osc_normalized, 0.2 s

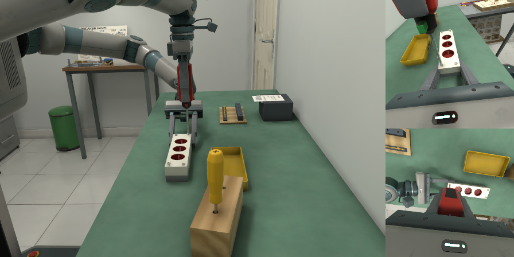R 616 105 176, 0 0 -100, -1 -100 0, 42. L 598 96 24, 0 -87 -50, -100 0 0, 58. Base. Camera 697 -825 443, -6 93 -37, 100 5 -4

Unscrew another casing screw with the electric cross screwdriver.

[-0.065, 0.001, 0.073, 0.000, 0.000, 0.000, 0.51, 0.003, -0.001, -0.002, 0.000, 0.000, 0.000, 0.25, 0.000, 0.000, 0.000]
